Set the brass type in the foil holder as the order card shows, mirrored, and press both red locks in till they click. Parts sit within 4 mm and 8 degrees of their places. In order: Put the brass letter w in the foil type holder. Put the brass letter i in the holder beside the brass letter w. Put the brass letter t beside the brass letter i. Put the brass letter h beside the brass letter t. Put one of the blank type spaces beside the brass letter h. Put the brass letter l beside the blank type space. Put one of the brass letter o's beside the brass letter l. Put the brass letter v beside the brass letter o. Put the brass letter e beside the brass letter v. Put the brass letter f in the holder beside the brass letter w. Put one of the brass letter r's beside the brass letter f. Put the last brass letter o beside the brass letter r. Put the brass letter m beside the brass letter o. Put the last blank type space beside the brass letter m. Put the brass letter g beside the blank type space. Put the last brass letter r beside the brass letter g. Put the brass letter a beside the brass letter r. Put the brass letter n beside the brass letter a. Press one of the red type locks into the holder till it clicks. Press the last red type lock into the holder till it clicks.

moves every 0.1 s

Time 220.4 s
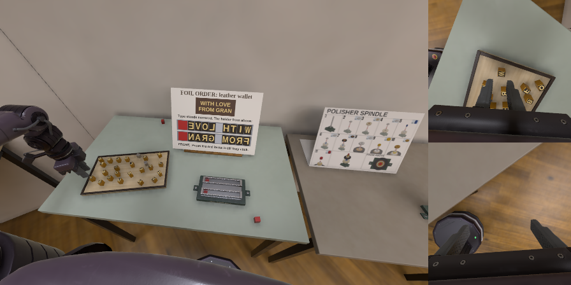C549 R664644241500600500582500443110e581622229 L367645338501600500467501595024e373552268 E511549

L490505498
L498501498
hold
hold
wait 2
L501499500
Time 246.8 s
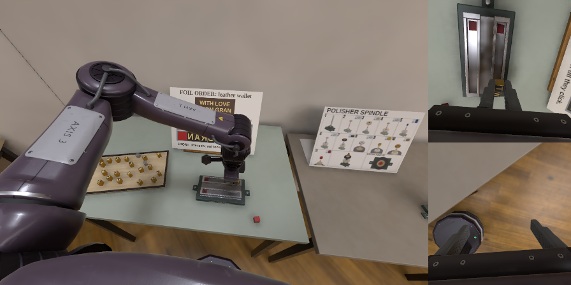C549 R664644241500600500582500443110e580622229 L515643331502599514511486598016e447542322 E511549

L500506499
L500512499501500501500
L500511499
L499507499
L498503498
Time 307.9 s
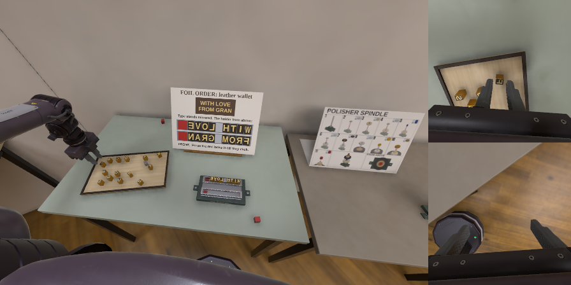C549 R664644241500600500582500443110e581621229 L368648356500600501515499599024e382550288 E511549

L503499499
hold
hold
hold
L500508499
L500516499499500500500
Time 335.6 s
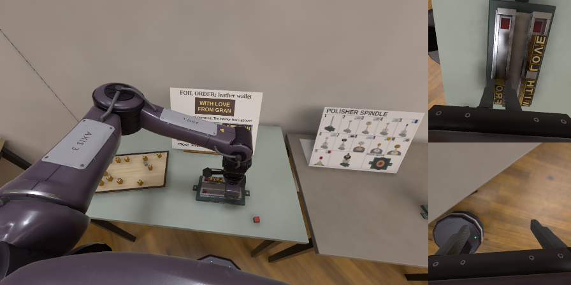C549 R664644241500600500582500443110e580622229 L515651318500600500511500599016e448553323 E511549

hold
hold
hold
hold
L500497499
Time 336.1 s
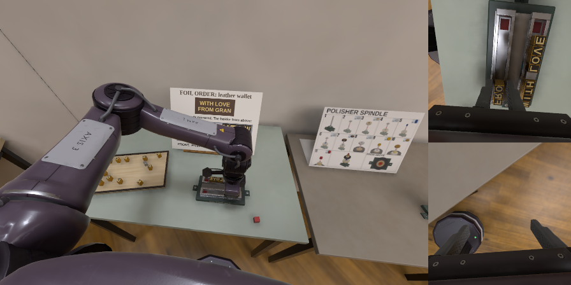C549 R664644241500600500582500443110e580622229 L515652318500600500511500599024e448553323 E511549

L500488499
L498480499
L490481503500502500500e492482500
L482487509500504500500e488478499
L471492516500507500500e478482498
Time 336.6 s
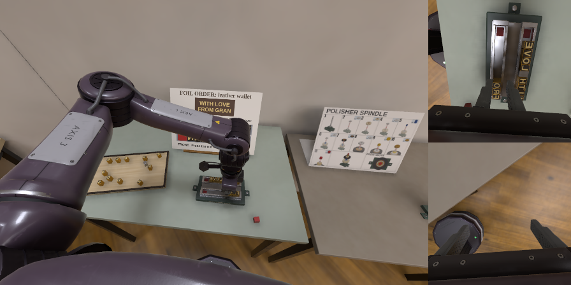C549 R664644241500600500582500443110e580622229 L511644321500600500514500599024e444545323 E511549

L462495522499510500500
L454497527499512500500
L449499529500514500500
L448499530501514499500
L448499530501514500500
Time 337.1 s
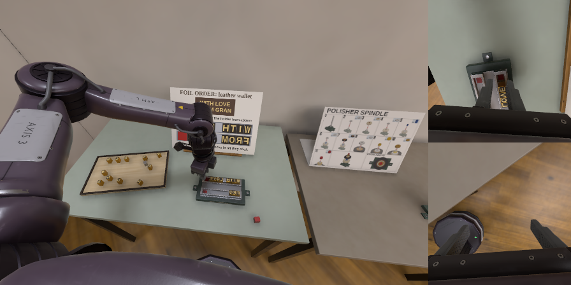C549 R664644241500600500582500443110e580621229 L487642335500600500537500593024e422541319 E511549

L448499530500514500500
L448500530500514500500
L448500531500514500500
L448500530500514500500
L448499530501513500500
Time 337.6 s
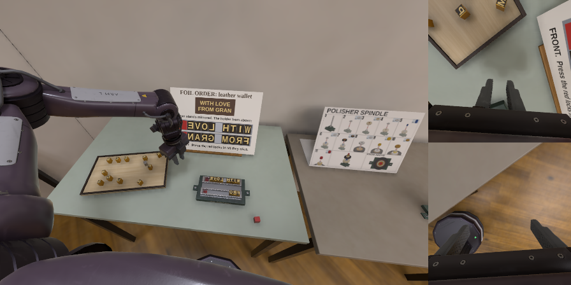C549 R664644241500600500582500443110e581621229 L459643353501600499560500580024e407540312 E511549

L449500530501513501500
L452502527501513501500e492508496
L458505524500512500500e494511498
L468511518500509500500e499511501
L479514512501506500500e501513502
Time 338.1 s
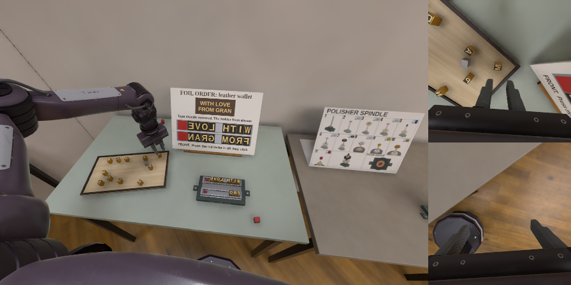C549 R664644241500600500582500443110e581622229 L436646367501600500576500565024e402544309 E511549

L489509505e500510501
hold
hold
hold
hold
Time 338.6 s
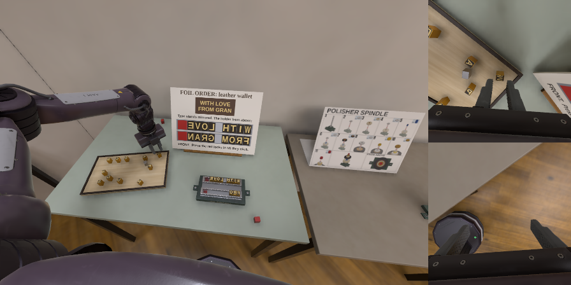C549 R664644241500600500582500443110e581621229 L433648369500600500578499563024e401546309 E511549

hold
L501500499
hold
hold
hold
L500508499
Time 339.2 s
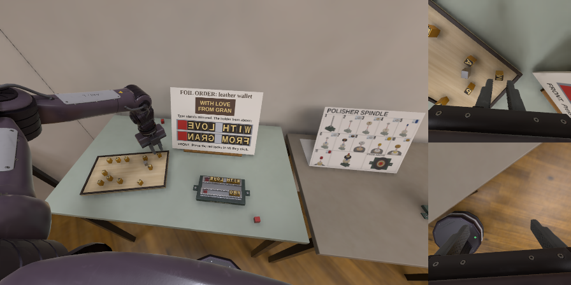C549 R664644241500600500582500443110e581621229 L433648369500600500578499563024e402546309 E511549

L500516498
L499518498
L499514499500500501500
L500508499
L500502499500500500500
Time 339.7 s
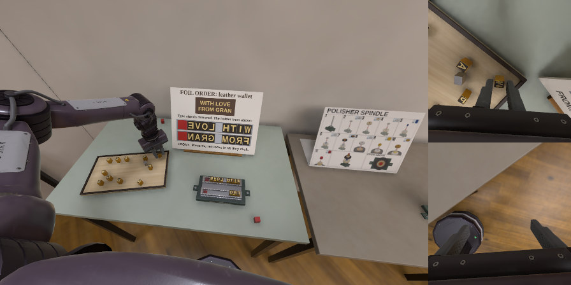C549 R664644241500600500582500443110e581621229 L434656368499600500578500563024e404549311 E511549

hold
L499499499500500500476
hold
hold
hold
hold
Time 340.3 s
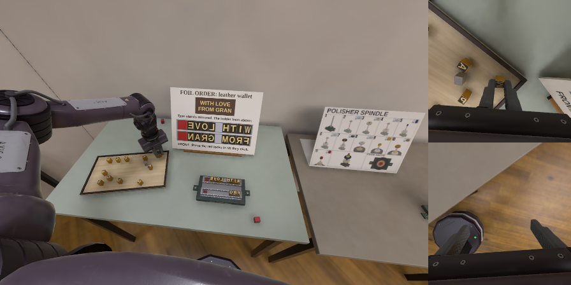C549 R664644241500600500582500443110e581621229 L433656369500600500578501563016e404549311 E511549

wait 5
L499499499
hold
hold
L499492499
L499485499
L500478499
L502475497500501500500
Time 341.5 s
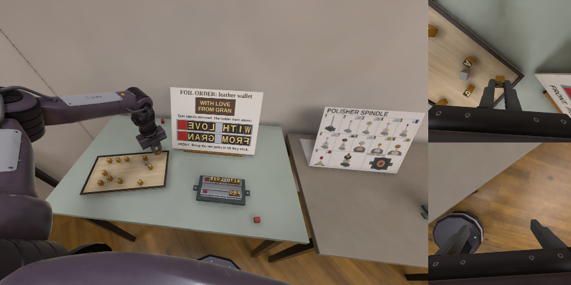C549 R664644241500600500582500443110e581621229 L434648369500600500578500563016e402547310 E511549

L507476494500506500500
L514480489500513500500
L525485482500523500500
L535490476499531500500e506489503
L543495472499537500500e512489507
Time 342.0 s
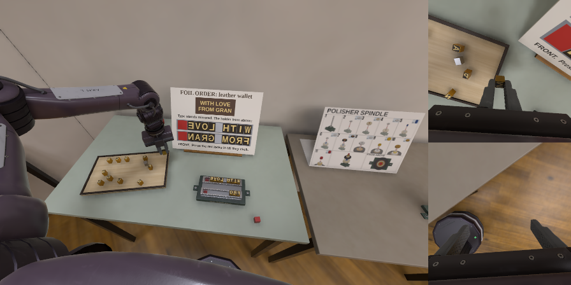C549 R664644241500600500582500443110e581622229 L447640360499600500596501527016e402541309 E511549

L547498469500540500500e515492509
L548499468500542499500e518493510
L548499468500542499500
L547500468500542499500
L547500468500542500500
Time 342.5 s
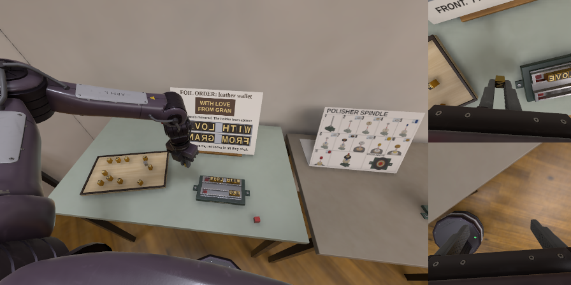C549 R664644241500600500582500443110e581621229 L473640343500600500586500449016e411537314 E511549

L547499468500542500500
L547499468500541500500e540493513
L547499468502541500500e542492511
L546500469504541500500e544492508
L543502472505539500500
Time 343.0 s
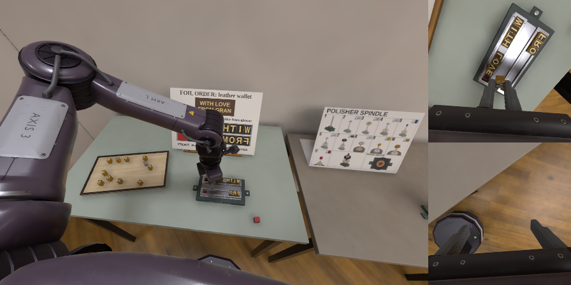C549 R664644241500600500582500443110e580621229 L499641326500600505524505403016e433533320 E511549

L537503476506534501500
L528506482506525501500
L518508488506517501500
L508506494504508500500
hold
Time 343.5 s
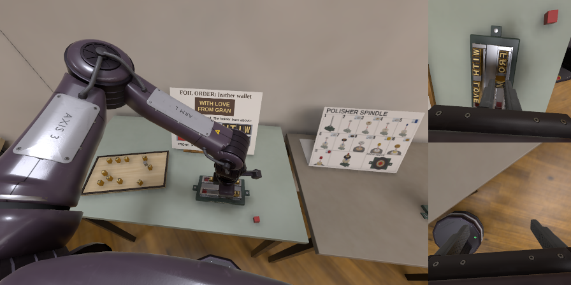C549 R664644241500600500582500443110e580622229 L510644319501599514489514402016e449533321 E511549

L499499499500500499500
hold
L499500500
L499506500
L499511499
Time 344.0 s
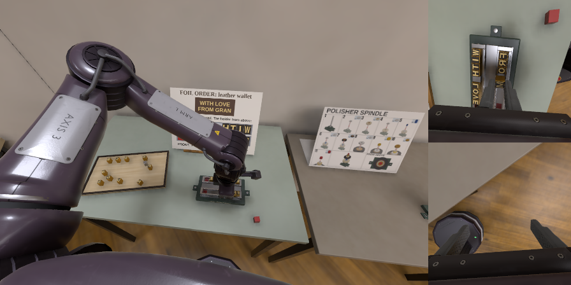C549 R664644241500600500582500443110e580622229 L510646319502599514489514402016e449534321 E511549

L499510499
L499507498
L499503497
L499501496500500500500
L500502498496500501500
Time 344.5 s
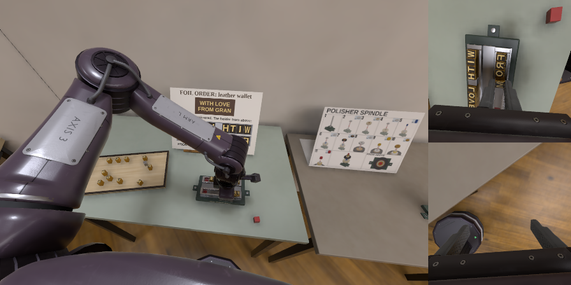C549 R664644241500600500582500443110e580622229 L511649318501599513489513402016e451536321 E511549

L500504499492500501500
L501506500491500501500
L501505500492500500500
L500502500495500500500
hold
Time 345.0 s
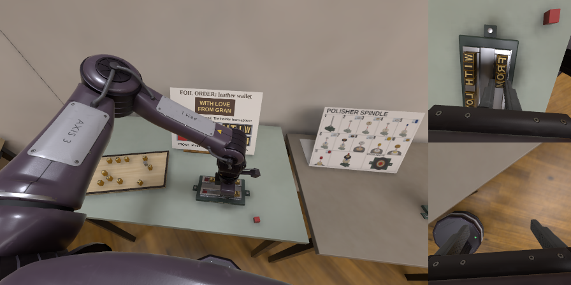C549 R664644241500600500582500443110e580622229 L511651319500600500489500401016e450539322 E511549

hold
hold
L499500499500500500510
L499500499500500500508
hold
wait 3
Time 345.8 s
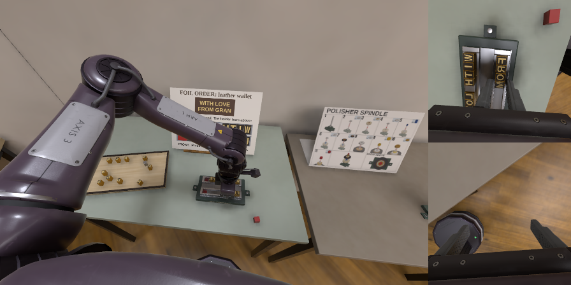C549 R664644241500600500582500443110e580622229 L511651319500600500489500401024e450539322 E511549

L499493499
L499483500
L494479502500499500500
L485484504500497500500
L473490508500495500500
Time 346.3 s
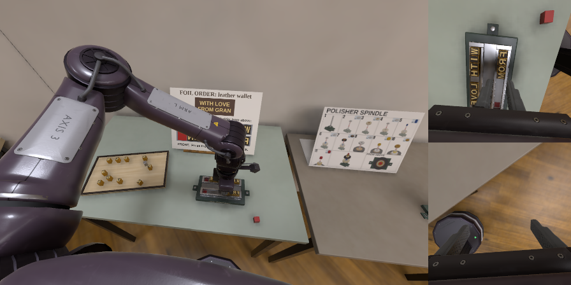C549 R664644241500600500582500443110e580622229 L509644320500600500491500400024e446535322 E511549

L460494515500492500500e466492497
L450496519500490500500e457493494
L444498520500488500500e452497491
L441500521500488500500e449502487
L440500522500488500500e448511484
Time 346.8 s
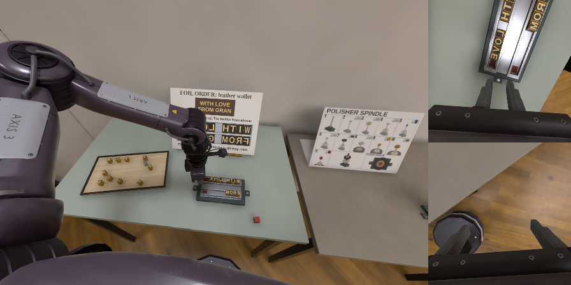C549 R664644241500600500582500443110e580622229 L482643330500600500510500401024e421533317 E511549

L440500521500488500500e446519480
L439500522500487500500e455515478
L440500522500487501500e461514477
L441499522500488501500e465513476
L440500522500488500500e473508478
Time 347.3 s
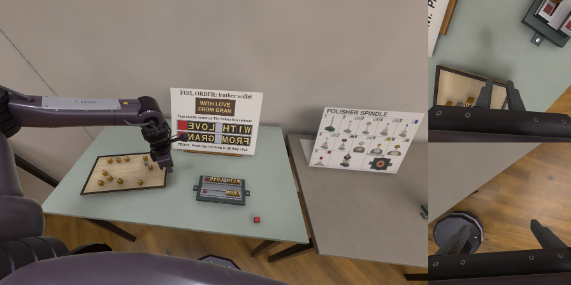C549 R664644241500600500582500443110e581622229 L450643343500600500533500406024e396541304 E511549

L440500522500487500500
L443501521501488501500
L448505519501489501500
L458510515500491500500
L470515510500494500500e499511500
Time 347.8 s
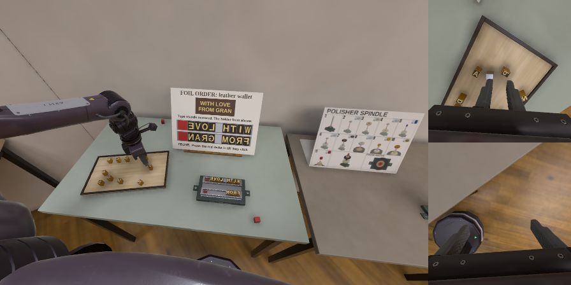C549 R664644241500600500582500443110e581622229 L421646354501600500553499415024e388544296 E511549

L482513506501497501500
L493506502
L499500500
L500499499500499500500
hold
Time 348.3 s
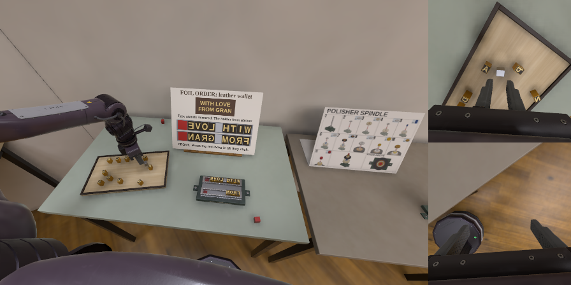C549 R664644241500600500582500443110e581622229 L416649356500600500556500417024e387546296 E511549

L500499499500500500500
L500504499
L501512499
L501516499
L500515499
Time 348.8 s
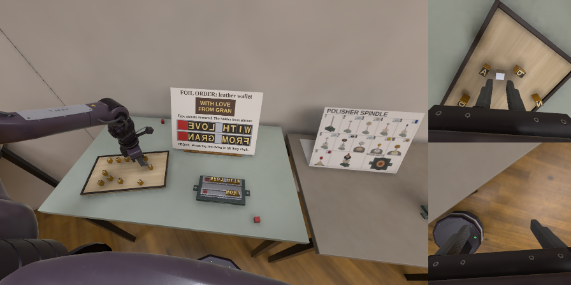C549 R664644241500600500582500443110e581621229 L417653356500600500556500417024e389548298 E511549

L502510499
L505503501
L506499501
hold
hold
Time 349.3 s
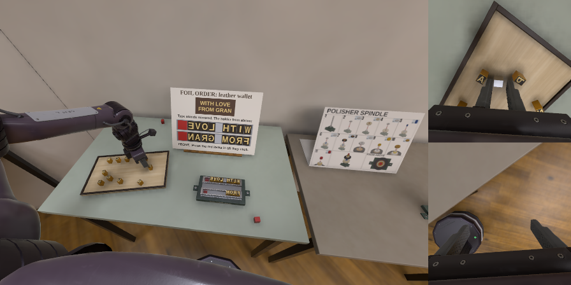C549 R664644241500600500582500443110e581622229 L419656357500600500556500417024e390549299 E511549

L500500499500500500476
hold
hold
hold
hold
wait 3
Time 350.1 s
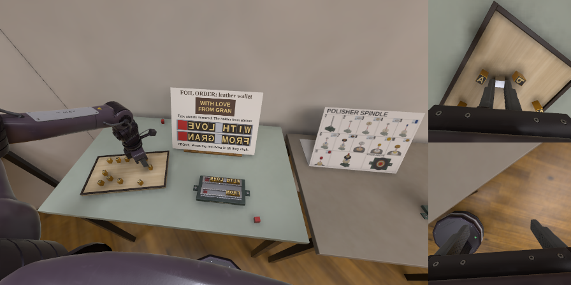C549 R664644241500600500582500443110e581622229 L419656357500600500556500417016e390549299 E511549

L500492499
L500485499
L500478499
L501475498
L508476495500502500500
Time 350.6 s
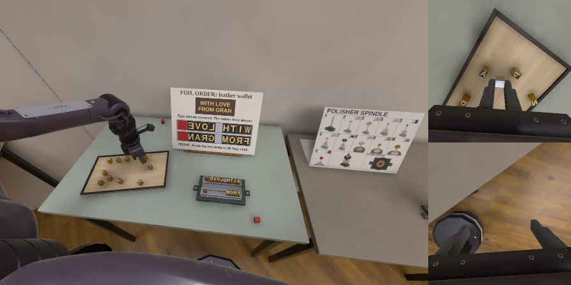C549 R664644241500600500582500443110e581622229 L419648357500600500556500417016e388546297 E511549

L517480492500504500500
L529485487500507500500
L540490482500509500500
L549495479500511500500e512495513
L553498476499512500500e519494519
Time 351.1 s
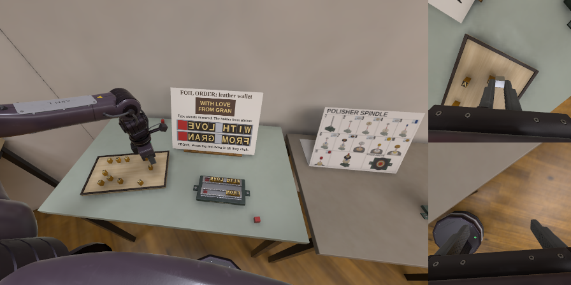C549 R664644241500600500582500443110e581622229 L437641349500600500543500410016e390544299 E511549

L555499475500512500500e521495520
L555500476500513499500e524496521
L554500476500513499500
L554499475500512499500
L554499475500512500500
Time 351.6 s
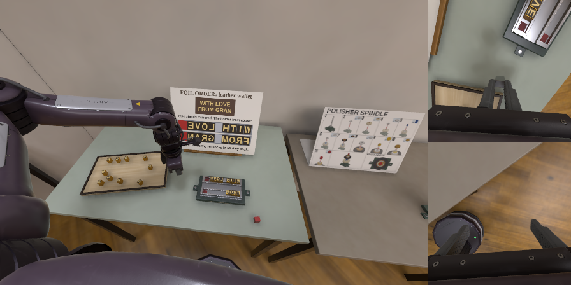C549 R664644241500600500582500443110e581621229 L467641336500600500521500402016e404542311 E511549

L554499476500513500500
L554499477502513499500
L553500477505512499500
L549501479506511499500e549500514
L543504481506510499500e546501510
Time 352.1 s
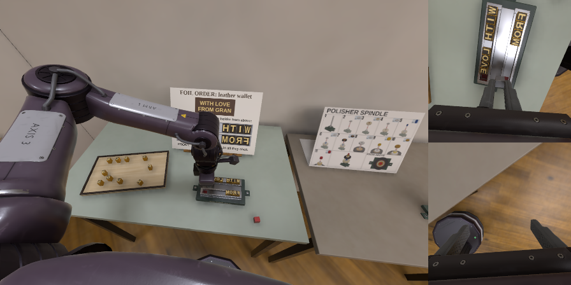C549 R664644241500600500582500443110e580622229 L496641323500600506497506400016e429542321 E511549

L532507487506508499500e537504506
L521508492506505500500
L510505496
hold
L498499499500500499500
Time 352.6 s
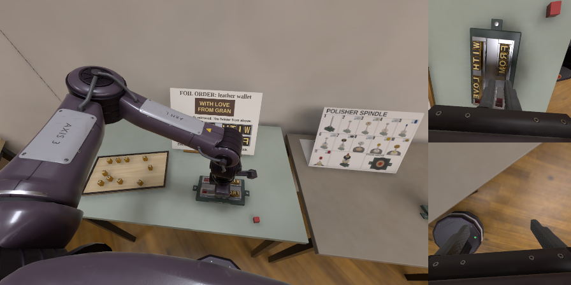C549 R664645241500600500582500443110e580622229 L507645319501599514489514402016e441544323 E511549

hold
hold
L500506499
L500512499
L499511499
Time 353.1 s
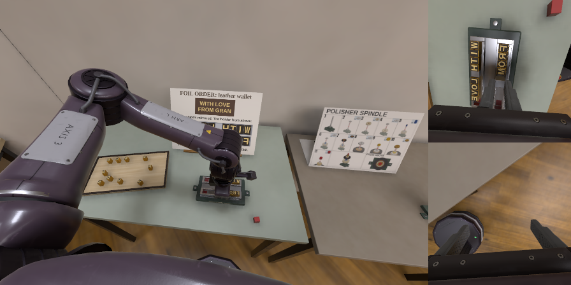C549 R664645241500600500582500443110e580622229 L507647319502599513489514402016e441546323 E511549

L499507499
L499503497
L499502496
L499502497497500501500
L500504499492500501500
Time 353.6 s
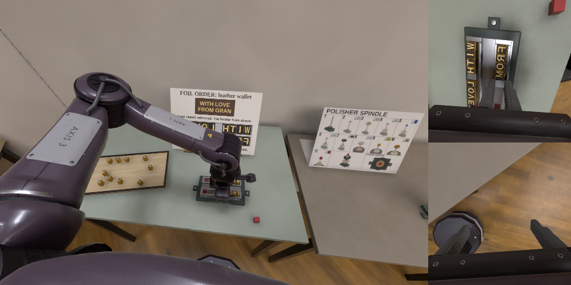C549 R664645241500600500582500443110e580622229 L507650319501599512489512401016e442547323 E511549

L501506500490501501500
L501505500491500501500
L500502500495500500500
hold
hold
